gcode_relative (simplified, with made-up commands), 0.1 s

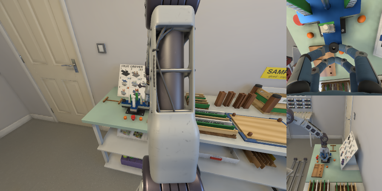R 621 -386 90, 0 0 -100, 33 -95 0, 19, tips 17 -18 146, 18 17 146, -18 6 142, -18 -4 142. Base. Head -52 31. Camera 295 119 511, 52 -68 -51, -79 -61 0

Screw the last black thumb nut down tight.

G91 G1 X-0.4 Y2.2 Z0.4 A0.0 B0.0 C-5.3 S4.5
